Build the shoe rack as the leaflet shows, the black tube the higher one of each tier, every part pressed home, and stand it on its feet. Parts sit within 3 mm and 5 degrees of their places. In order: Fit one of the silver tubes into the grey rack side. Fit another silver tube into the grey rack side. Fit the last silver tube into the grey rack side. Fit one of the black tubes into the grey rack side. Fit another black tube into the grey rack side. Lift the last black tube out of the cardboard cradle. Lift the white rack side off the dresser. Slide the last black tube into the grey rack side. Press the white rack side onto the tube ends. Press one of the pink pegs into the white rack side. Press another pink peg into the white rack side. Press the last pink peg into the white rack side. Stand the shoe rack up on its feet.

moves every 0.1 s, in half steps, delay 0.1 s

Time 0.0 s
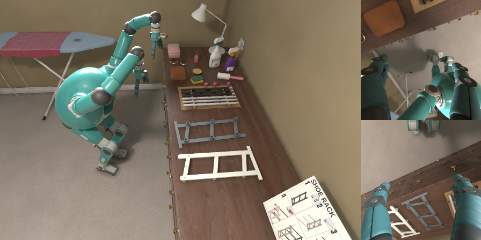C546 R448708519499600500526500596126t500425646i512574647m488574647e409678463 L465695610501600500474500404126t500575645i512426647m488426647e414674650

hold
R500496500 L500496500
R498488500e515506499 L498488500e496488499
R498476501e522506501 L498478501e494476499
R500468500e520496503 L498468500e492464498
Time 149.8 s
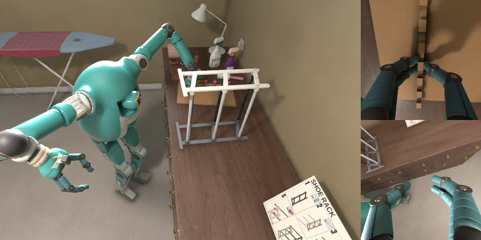C546 R430662343558581505489514402042t500470646i512529646m488529646e349662372 L530767587500599512600500496007t500512645i512488646m488488646e485659613

L511500472500492500500
L511502470500490500500
L511502470500490500500
L510502467500490500500
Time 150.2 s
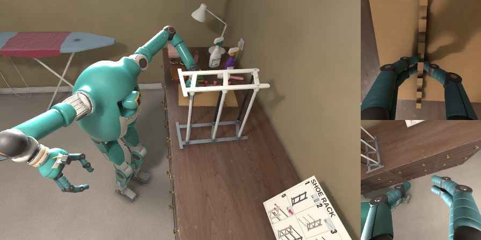C546 R430662343558581505489514402042t500470646i512529646m488529646e349662372 L533767581499599512600500503007t500512645i512488646m488488646e488664612

L510502467500490500500
L510502469500492500500
L511502474498492500500
L506502483
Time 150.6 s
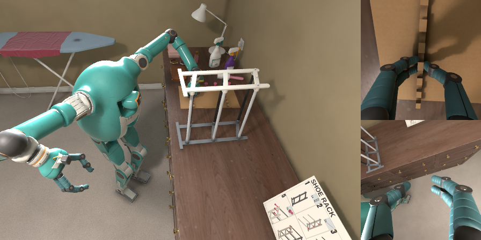C546 R430662343558581505489514402042t500470646i512529646m488529646e349662372 L535767575499599512600500510007t500512645i512488646m488488646e491668611

L502502492500498500500
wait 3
L500502500t500495498i500504499m500504499
Lt500499500i500501500m500501500
Lt500502500i500498500m500499500
Lt500503500i500497500m500497500
Lt500504500i500496500m500496500
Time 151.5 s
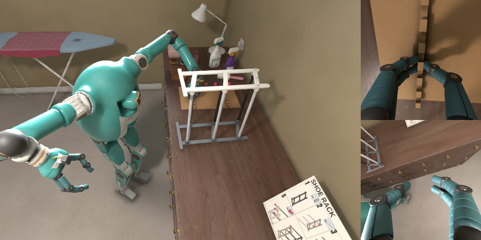C546 R430662343558581505489514402042t500470646i512529646m488529646e349662372 L535767574498599512599500511010t500514645i512487646m488486646e491669611

Lt500509500i500492500m500492500
Lt500514500i500487500m500488500
Lm500489500
hold
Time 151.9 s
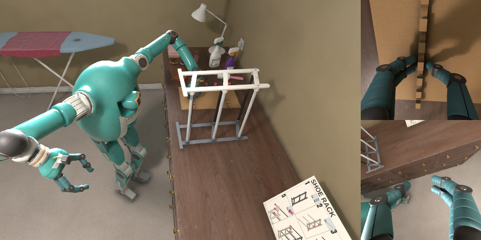C546 R430662343558581505489514402042t500470646i512529646m488529646e349662372 L535767574498599512599500511030t500524645i512478646m488477646e491669611

hold
hold
Li500499500
L500490500
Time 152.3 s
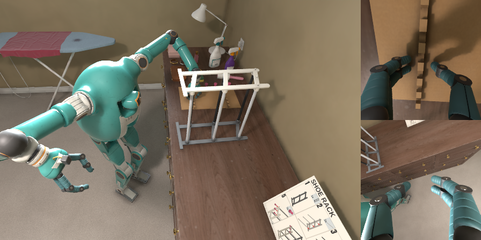C546 R430662343558581505489514402042t500470646i512529646m488529646e349662372 L535767574498599512599500511040t500529645i512473646m488472646e491669611

L500470500
L504452499502500499500
L508440500509500498500
L518446502517500498500
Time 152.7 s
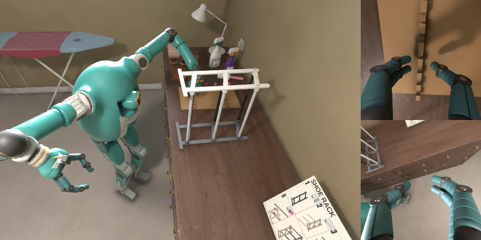C546 R430662343558581505489514402042t500470646i512529646m488529646e349662372 L536758574500599515599499511040t500529645i512472646m488472646e489664611

L530470505526500496500e526518486
L537488507532500495500
L539492508536502494500
L534496512536504496500
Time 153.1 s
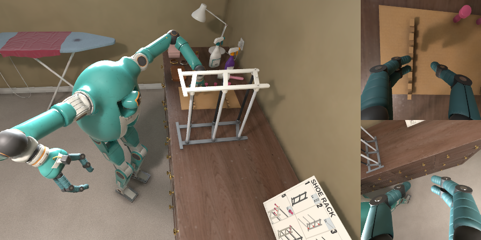C546 R430662343558581505489514402042t500470646i512529646m488529646e349662372 L543753576503593536599493509040t500529645i512472646m488472646e496670607

L535494519536504496500
L531496524536508496500
L528500527533510498500
L527502531533512500500
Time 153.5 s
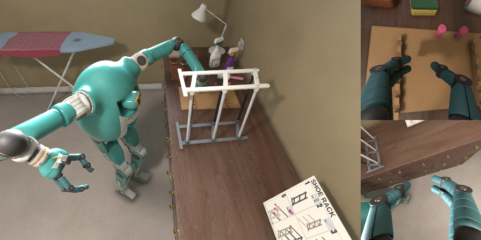C546 R430662343558581505489514402042t500470646i512529646m488529646e349662372 L550752581508581559599489502040t500529645i512472646m488472646e503678602

L526502535533514500500
L526504537533514500500
L530504538533516502500
L532504539533516502500
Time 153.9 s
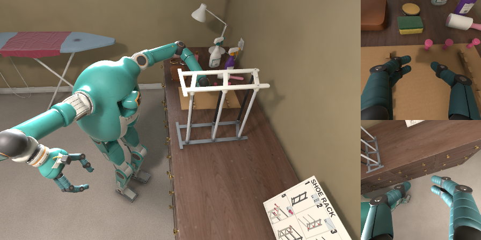C546 R430662343558581505489514402042t500470646i512529646m488529646e349662372 L557752590515564576599491489040t500529645i512472646m488472646e506683598

L532504539533516502500
L529504540533516502500
L527502542529516501500
L520502544527516500500
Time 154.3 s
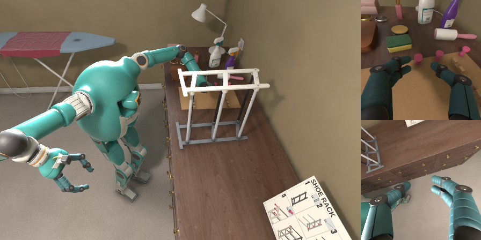C546 R430662343558581505489514402042t500470646i512529646m488529646e349662372 L564752599523545586597496476040t500529645i512472646m488472646e507687596

L509500546523516499500
L500498541516514500500
L493496535512510501500
L492496525508506500500
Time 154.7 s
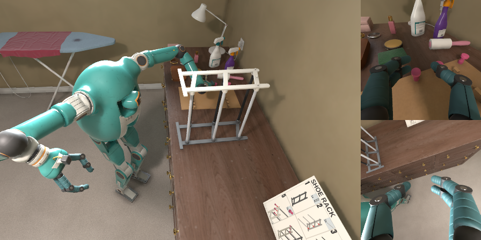C546 R430662343558581505489514402042t500470646i512529646m488529646e348662372 L565751608532532589594500466040t500529645i512472646m488472646e505687598

hold
hold
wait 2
Lt500501500i500504501m500495500
hold
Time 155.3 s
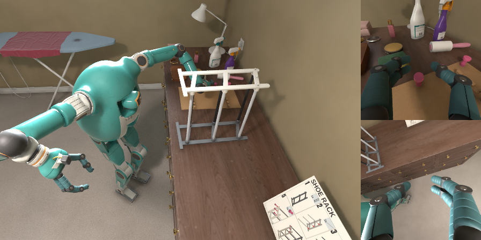C546 R430662343558581505489514402042t500470646i512529646m488529646e349662372 L564751609533531589594500465040t500529645i512472646m488472646e505687599

Li500505500
Lt500501500i500506499
Li500506499
Li500506499
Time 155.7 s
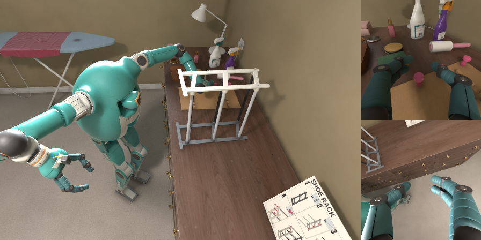C546 R430662343558581505489514402042t500470646i512529646m488529646e349662372 L564751609533531589594500465040t500530645i512479646m488467646e505687599

Li500505499
Li500505499
Li500505499
Li500505500
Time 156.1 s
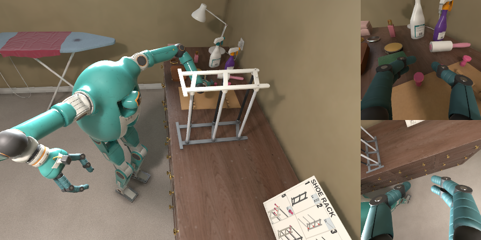C546 R430662343558581505489514402042t500470646i512529646m488529646e349662372 L564751609533531589594500465038t500530645i512484646m488467646e505687599

Li500505499
Li500505499
L500502500i500508498
L500512500i500508498
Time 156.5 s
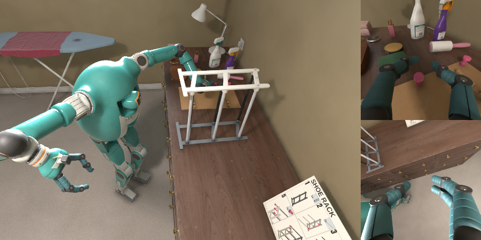C546 R430662343558581505489514402042t500470646i512529646m488529646e349662372 L564751609533531589594500465035t500530645i512490645m488467646e505687599

L500522500
L500528500i500504499
L500528498
L499528498
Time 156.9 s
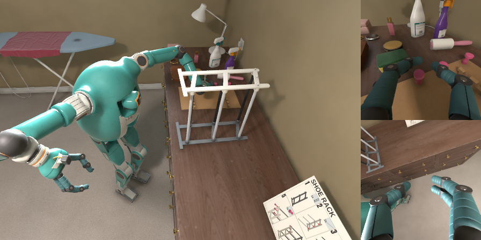C546 R430662343558581505489514402042t500470646i512529646m488529646e349662372 L564756609533531589594500465031t500530645i512497643m488467646e506690598

L498526500
L500526500
L500522502
L500514500
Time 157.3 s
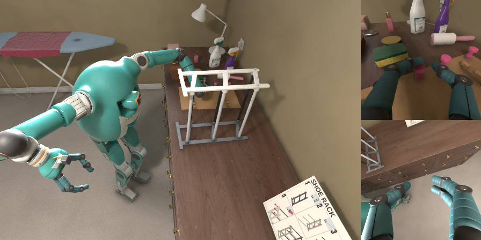C546 R430662343558581505489514402042t500470646i512529646m488529646e349662372 L564762609533531589594500465031t500530645i512497643m488467646e506694596

hold
Li500500501
hold
Lt500491500m500507500
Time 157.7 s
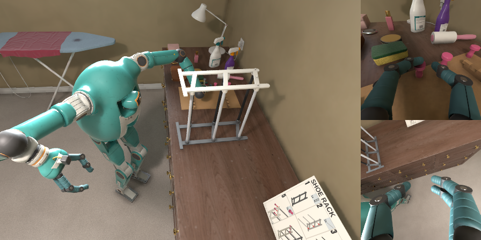C546 R430662343558581505489514402042t500470646i512529646m488529646e348662372 L564762609533530589594500465031t500530645i512498643m488467646e506694596

Lt500492501i500499501m500506501
Lt500492501m500506501
Lt500491500i500498501m500506501
Li500498500m500507500
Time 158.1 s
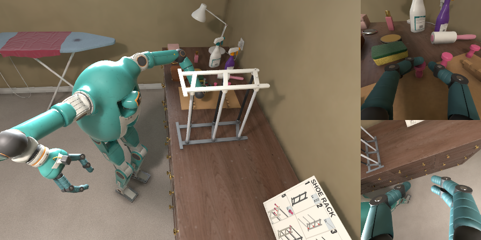C546 R430662343558581505489514402042t500470646i512529646m488529646e349662372 L564762609533530589594500465018t500521646i512498643m488474647e506694596

Lm500508500
Lm500508499
Lt500497499i500499500m500508499
Lt500496499m500509498
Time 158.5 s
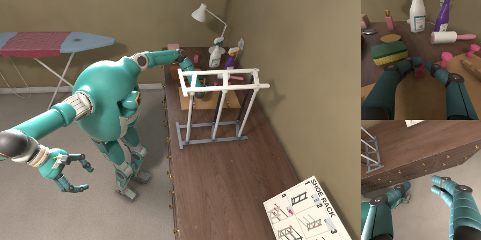C546 R430662343558581505489514402042t500470646i512529646m488529646e349662372 L564762609533530589594500465011t500517646i512497643m488481647e506694596

Lt500495499i500500501m500509498
Lt500494499i500501501
hold
Lt500493498
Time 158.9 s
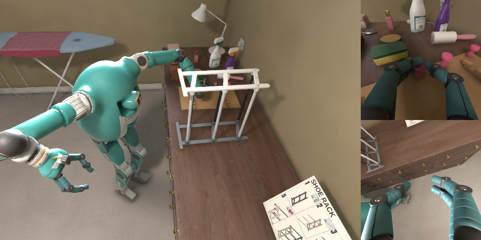C546 R430662343558581505489514402042t500470646i512529646m488529646e349662372 L564762609533530589594500465009t500516646i512497643m488483647e506694596

L500500500
L500482500
L500460498
L503438488498504500500t500500499i500501499
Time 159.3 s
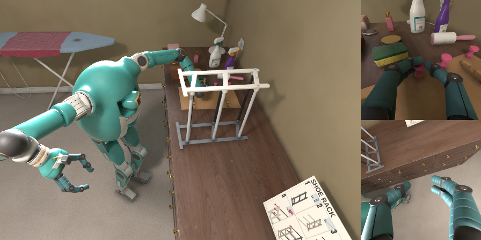C546 R430662343558581505489514402042t500470646i512529646m488529646e349662372 L564758609533531589594500465009t500516646i512497644m488483648e506691597

L506426477498510500500t500500498i500501498
L512420460497520497500t500499497i500500498
L516420442493528496500t500496497
L519422432492530498500t500494497i500498500
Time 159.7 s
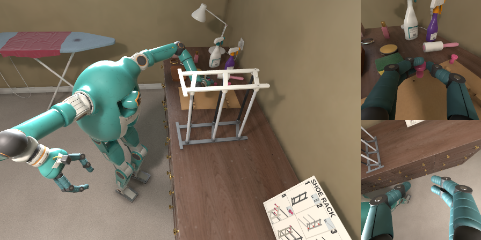C546 R430662343558581505489514402042t500470646i512529646m488529646e349662372 L567742600546533582588497452009t500518645i512498642m488485647e503680601

L519422432493530496500t500492498i500497502
L519422432493530496500
L519424432493530496500
L519422432493530496500
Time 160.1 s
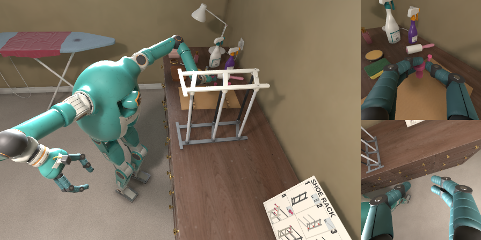C546 R430662343558581505489514402042t500470646i512529646m488529646e349662372 L571725585564536568575492434009t500516645i512496643m488483648e500671604

L520420433492530498500
L522420435492530498500
L521420437492530498500
L523418440492528498500
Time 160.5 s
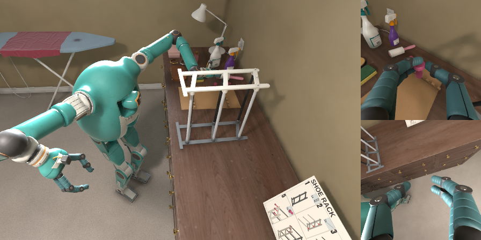C546 R430662343558581505489514402042t500470646i512529646m488529646e349662372 L575707570578538549558487419009t500516645i512496643m488483648e497664605

L525416440494526499500
Re500502500 L526414445496524499500e497474495
L527412447496522501500
L528410451496520501500
